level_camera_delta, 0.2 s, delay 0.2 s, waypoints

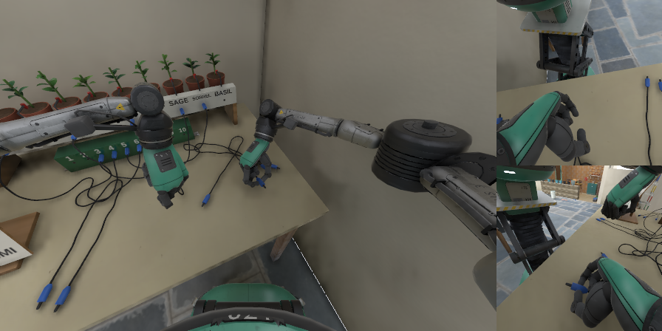R 37 445 295, 26 86 -43, -87 1 -50, 2, tips 18 34 106, 18 57 108, 7 45 62, -10 43 56, -22 42 51. L -225 363 218, -49 87 8, -58 -40 71, 14, tips 17 -27 106, 17 -68 107, 7 -44 74, -10 -40 66, -21 -39 60. Base. Head 0 43. Camera 490, 0 77 64, 100 0 0

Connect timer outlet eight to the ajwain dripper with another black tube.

R500468515501501503498t500504498i501493497m500499500r500500500l501499501 L524509516491487497501t500500501i500500500m500500500r500500500l500500500 B500500499
